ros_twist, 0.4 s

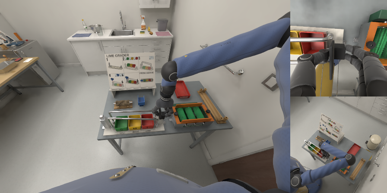R 523 -79 139, 2 -1 -100, 18 -98 1, 32, tips 0 -28 176, 15 27 177, -15 27 178. Base. Head 6 48. Camera 135 3 743, 67 7 -74, 10 -99 0

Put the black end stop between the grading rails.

twist: {linear: {x: 0.000, y: 0.000, z: -0.023}, angular: {x: 0.00, y: 0.00, z: 0.00}}
gripper: {position: 0.017}
thumb: {thumb_x: 0.000, thumb_y: 0.000, thumb_z: 0.000}
index: {index_x: 0.000, index_y: 0.000, index_z: 0.000}
middle: {middle_x: 0.000, middle_y: 0.000, middle_z: 0.000}
cmd_vel: {linear: {x: 0.000, y: 0.000}, angular: {z: 0.000}}
head: {pan: 0.00, tilt: 0.00}
